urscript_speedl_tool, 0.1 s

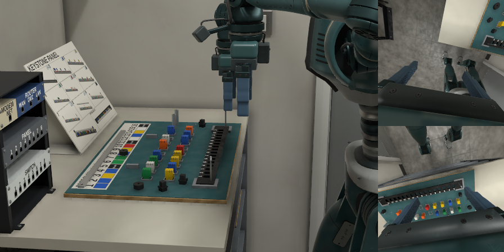R 96 396 1501, 0 100 0, -14 0 -99, 110. L 102 306 1146, 0 100 0, 14 0 99, 110. Base. Camera 1487, -1 30 96, 100 2 0

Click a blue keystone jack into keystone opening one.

speedl(in_tool([0.000, 0.000, 0.000, 0.00, 0.00, 0.00]), a=5) # right
rq_move(0) # right
speedl(in_tool([0.000, 0.000, 0.000, 0.00, 0.00, 0.00]), a=5) # left
rq_move(0) # left
set_base([0.029, 0.104, 0.01])
